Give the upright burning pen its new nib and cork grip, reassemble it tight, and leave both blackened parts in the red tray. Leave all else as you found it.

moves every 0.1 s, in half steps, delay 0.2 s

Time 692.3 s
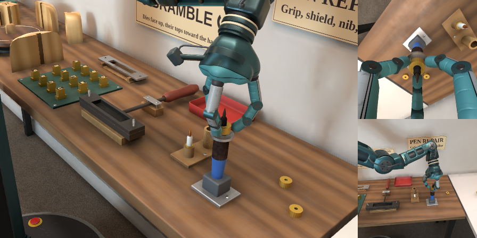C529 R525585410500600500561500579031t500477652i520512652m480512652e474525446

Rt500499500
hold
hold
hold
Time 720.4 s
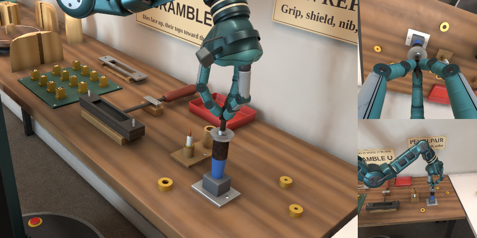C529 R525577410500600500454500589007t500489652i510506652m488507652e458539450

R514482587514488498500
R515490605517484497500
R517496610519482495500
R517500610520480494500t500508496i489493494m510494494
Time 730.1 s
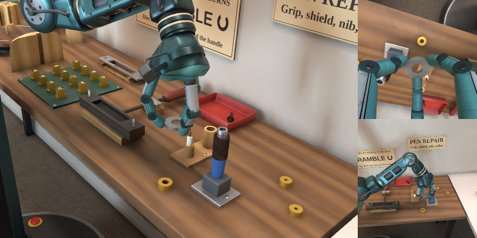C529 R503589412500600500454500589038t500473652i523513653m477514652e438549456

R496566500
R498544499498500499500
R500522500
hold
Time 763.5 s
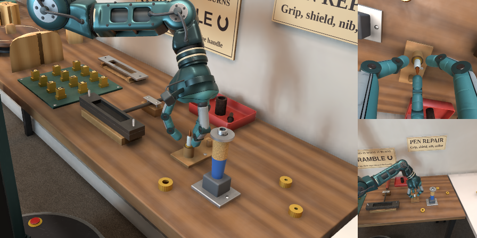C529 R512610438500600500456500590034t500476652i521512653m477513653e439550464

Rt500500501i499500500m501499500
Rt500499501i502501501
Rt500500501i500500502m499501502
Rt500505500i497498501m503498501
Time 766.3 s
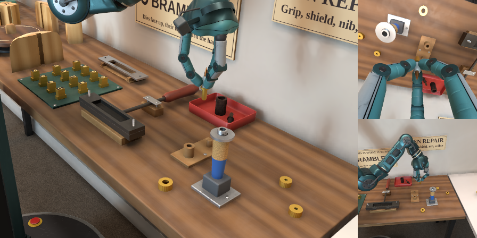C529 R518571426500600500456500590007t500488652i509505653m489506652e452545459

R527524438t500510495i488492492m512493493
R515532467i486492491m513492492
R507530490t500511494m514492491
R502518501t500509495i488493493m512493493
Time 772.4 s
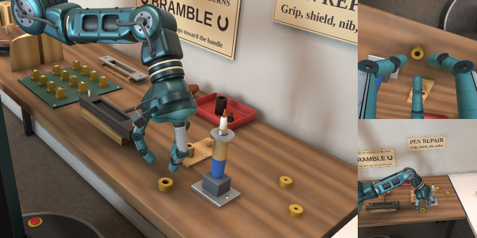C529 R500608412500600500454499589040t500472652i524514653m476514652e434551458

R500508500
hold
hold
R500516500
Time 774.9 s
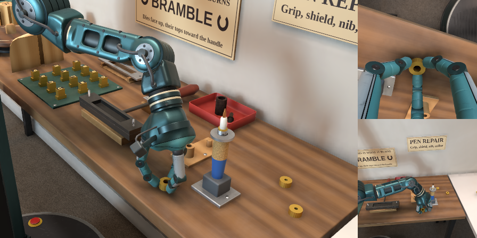C529 R501620412500600500453500588023t500481652i516509652m482510652e434551458

R503414499500488500500
R504398500500482500500t500511496i486492493m514492493
R509392500500478500500t500512494i484491491m516491491
R513388499500476500500t500514494i482490490m517490491
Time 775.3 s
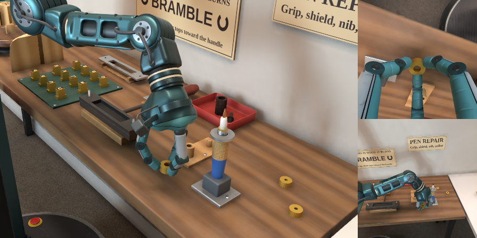C529 R501607412500600500449500586023t500480652i516509652m482510652e433551458

R521390498502476501500t500514493i481489489m518489490
R529394498501476503500
R544400495499476502500
R563424495500478500500
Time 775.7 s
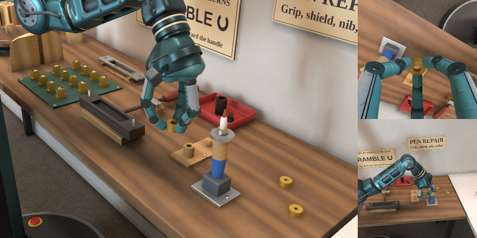C529 R503584412501600500435501576023t500481652i516509652m482510652e437550455

R577454495502480501500
R577488495502484501500
R568514495500488500500
R541532496501492498500
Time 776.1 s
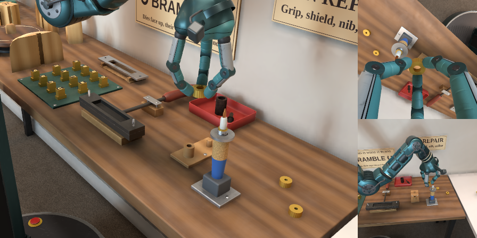C529 R516568411500600500424500565023t500481652i516509652m482510652e451543449

R516538498
R500536500
R498528499498500499500t500509496i487492493m512492493
R498518499
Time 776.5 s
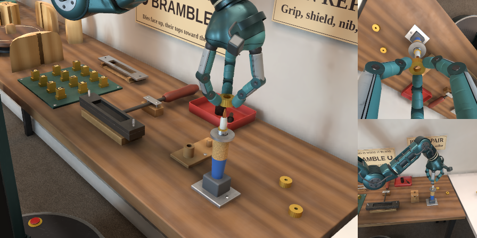C529 R525573410500600501420499560023t500481652i516509652m482510652e456540447

hold
Rt500510496m512492494
hold
hold
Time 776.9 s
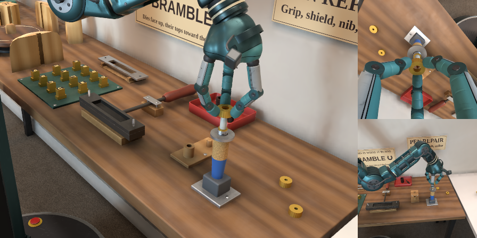C529 R525577410500600500420500560023t500480652i516509652m482510652e455541448

hold
R499500497
R499504497
R498510499
R499512502
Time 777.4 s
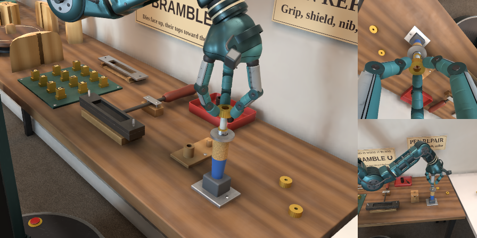C529 R525577409500600500420500560023t500480652i516509652m482510652e455541448

R500512500
R500510500
R500510500
R500512500
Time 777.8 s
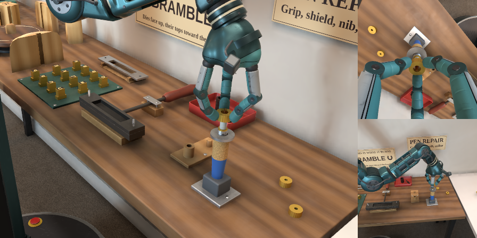C529 R525580409500600500420500560023t500480652i516509652m482510652e454541448

R500512500
R500512500
R500512500
R500512500
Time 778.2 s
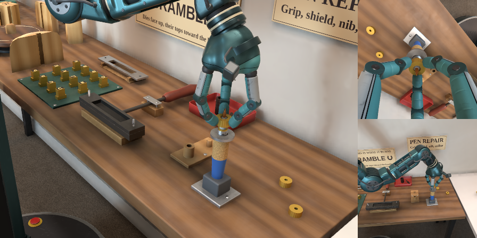C529 R525582409500600500420500560023t500480652i516509652m482510652e454542449

R500510500
R500510500
hold
hold
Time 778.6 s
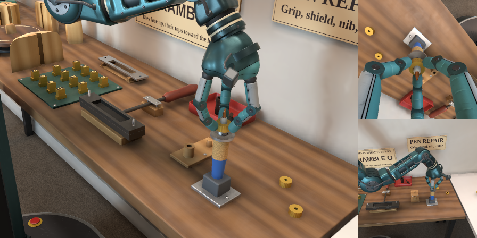C529 R525584409500600500420500560023t500480652i516509652m482510652e453542449

Rm512492494
Rm512492494
R500500500500502500500m512492494
R502500501500510500500m512492494
R501500503500526500500
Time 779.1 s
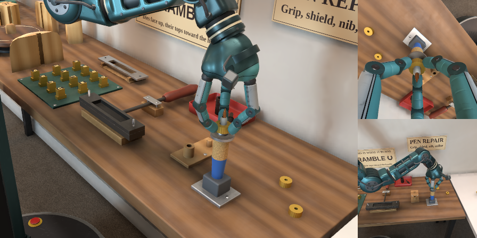C529 R525585409500600500420500560023t500480652i516509652m482510652e453542449

R501500503500562500500t500511495i487492493m512491493
R501500503500594500500t500512494i485491492m514490492
R501500503500608500500t500514493i483489490m516489491
R502500501500610500500t500515493i482489490m517489491
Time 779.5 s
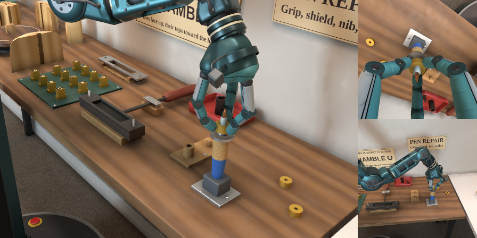C529 R525585409500600500442500582023t500480652i516509652m482510652e455541450

R502500501500610500500m517489490
R504500502500610500500i482489489m517489490
R504500502499610502500i482489489m517489490
R502500501499610502500i482489490m516489491
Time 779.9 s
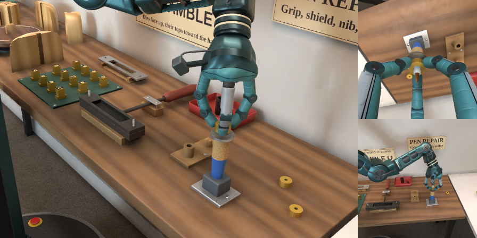C529 R525585410501600500518500598023t500480652i516509652m483510651e464535450

R503500499500608500500i482489490m516489491
R503500499500596500500i482489490m516489491
R503498499502558501500i482489490m516489491
R501498498502522501500i482489490m516489491
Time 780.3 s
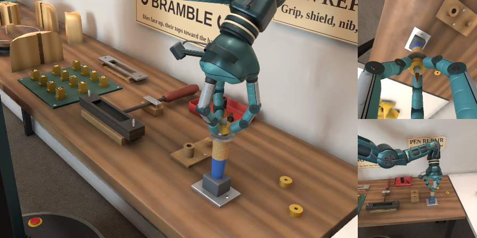C529 R525585410501600499582500558022t500480652i516509652m483510651e477521445

Ri482489490m516489491
Ri482488489m516489491
R502500501t500510495i487492493m512492494
Rt500503499i496497499m504498499
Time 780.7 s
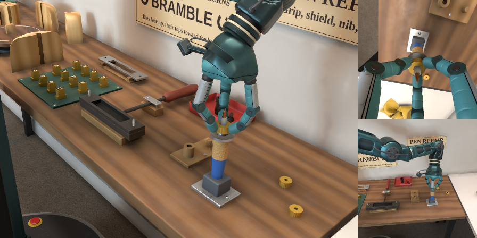C529 R525585410500600500590500543023t500480652i516509652m483510651e481514441

R502498501500496500500t500499500i501500500m499500500
R500498500500484500500t500499500i501501500m499501500
R500500500500468500500t500499499i502501499m498501499
R502502501500436500500t500498499m498501499
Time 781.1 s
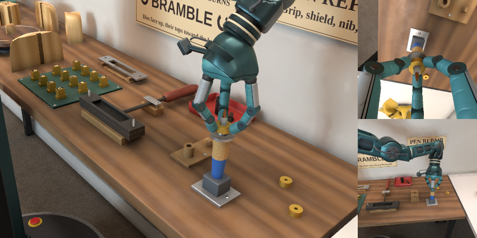C529 R525585410500600500589500545026t500478652i518510653m482511652e481514442

R500502500500408500500i502501500m498501500
R498500499500396500500t500499500m499500500
R498500499500394500500
R497500501498392499500i502501500
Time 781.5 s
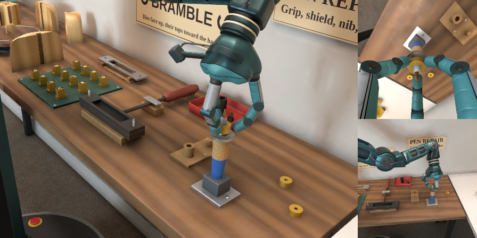C529 R525585410500600500555500583030t500476651i520511652m480512651e474524446

R497500501498394499500m499500501
R498500499500394500500
R500500500500394500500t500499501
R498500499500394500500
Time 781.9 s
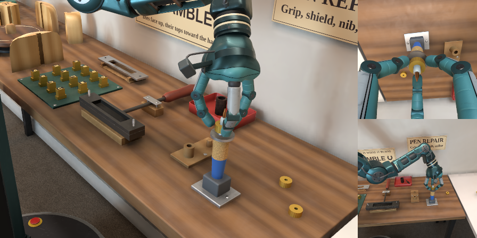C529 R525585410500600500481500598032t500476652i521512653m479512652e462537450

R498500499500404500500m499500500
R499500497499440497500
R501500498
hold
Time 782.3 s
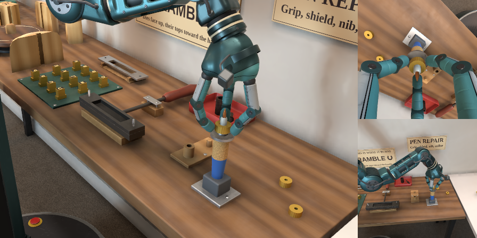C529 R525585410500600500421500562034t500475653i522512653m479512652e454542449

hold
R500502500t500504500i497498500m503498500
R500502500501500503500t500506500i495497500m504498500
R500502500501502503500t500506500m504498500
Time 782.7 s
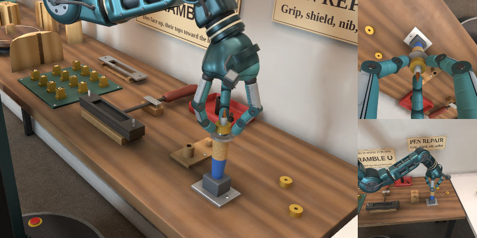C529 R525585410501600500419501559034t500475653i522512653m478513652e453542449

R500500500500504500500t500506500i495497500m504498500
R499500502500512500500t500501499i500500499m504498500
R499500502500526500500t500506497i492495496m507496497
R499502502500558500500t500512494i485492492m513493493
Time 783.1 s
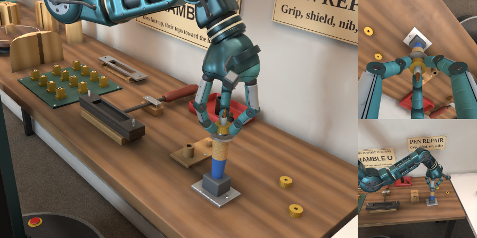C529 R525585409500600500420500560026t500480654i519511653m481511653e453542449

R500502500500590500500i485491492
R500500500499606502500t500513494i485491492m513493493
R499500502499608502500t500514494i484490492m514492492
R501500503500608500500t500516493i482489491m517490491
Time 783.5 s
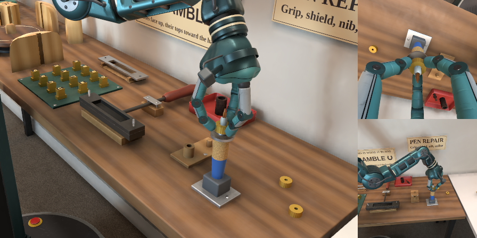C529 R525586409500600500458500591023t500480653i518510652m483510652e456540450

R501500503500608500500t500516492i481489490m517490490
R502498501500608500500
R502498501499608502500
R502500501499606502500
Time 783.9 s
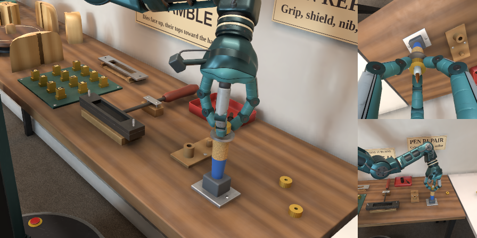C529 R525586409501600500535500594023t500481652i517510652m483510652e467532449

R502500501500600500500
R500498500501566498500
hold
R502498501502504501500t500512495i487491493m512493494
